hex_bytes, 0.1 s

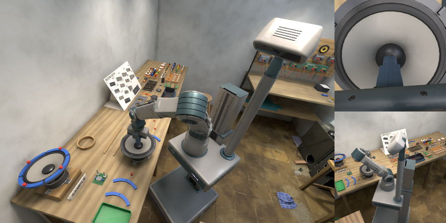R -98 729 613, 0 100 0, 97 0 -24, 0. Base. Camera 848, 6 62 79, 99 -10 0

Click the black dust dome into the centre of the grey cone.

801800829800800800FF9800800800
